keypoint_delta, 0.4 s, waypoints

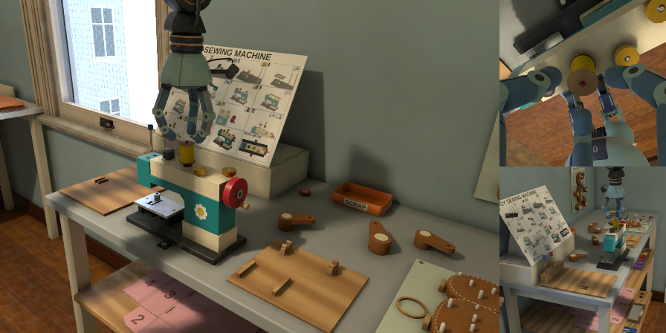R -110 218 714, -1 100 -1, -11 -1 -99, 42, tips 0 -29 147, 25 15 147, -25 15 146. Base. Camera 435, 2 37 93, 100 -5 0

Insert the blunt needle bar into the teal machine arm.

R495488513494499491508499510t500505500i495497500m504498500 B500500500
